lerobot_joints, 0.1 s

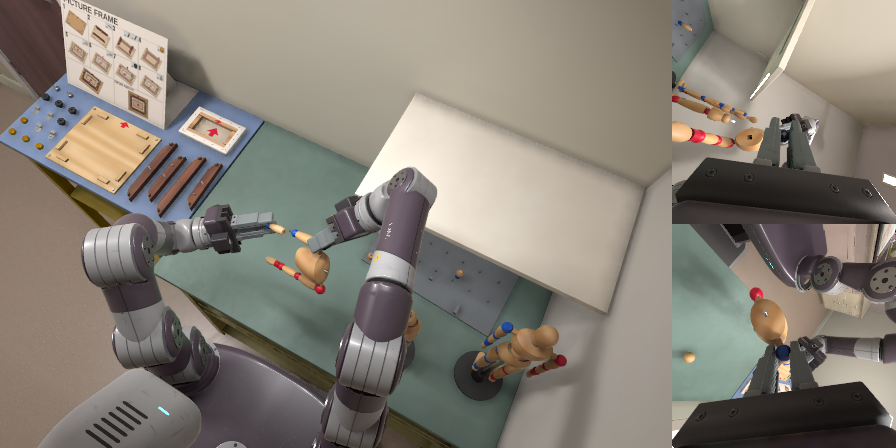R joints -13 24 -13 85 -140 -101 136, 363 28 452, -41 56 -73, -71 31 63, 20. L joints 39 0 24 133 -91 -100 -46, 368 154 404, 55 -82 16, 22 33 92, 15. Torso joints 713. Base. Camera 55 -173 1284, 39 21 -90, 49 -87 0
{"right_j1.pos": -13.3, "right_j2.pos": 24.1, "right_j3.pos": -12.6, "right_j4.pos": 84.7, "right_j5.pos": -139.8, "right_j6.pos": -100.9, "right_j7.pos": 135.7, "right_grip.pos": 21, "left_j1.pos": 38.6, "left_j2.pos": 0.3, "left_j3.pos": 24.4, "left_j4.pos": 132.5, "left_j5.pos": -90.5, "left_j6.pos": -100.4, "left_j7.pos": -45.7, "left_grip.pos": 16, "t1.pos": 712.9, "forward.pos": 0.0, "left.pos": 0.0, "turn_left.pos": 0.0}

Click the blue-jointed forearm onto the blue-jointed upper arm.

{"right_j1.pos": -13.2, "right_j2.pos": 24.1, "right_j3.pos": -12.6, "right_j4.pos": 84.7, "right_j5.pos": -139.7, "right_j6.pos": -101.0, "right_j7.pos": 135.7, "right_grip.pos": 0, "left_j1.pos": 37.1, "left_j2.pos": 2.2, "left_j3.pos": 24.6, "left_j4.pos": 130.5, "left_j5.pos": -89.6, "left_j6.pos": -99.6, "left_j7.pos": -46.0, "left_grip.pos": 0, "t1.pos": 712.9, "forward.pos": 0.0, "left.pos": 0.0, "turn_left.pos": 0.0}
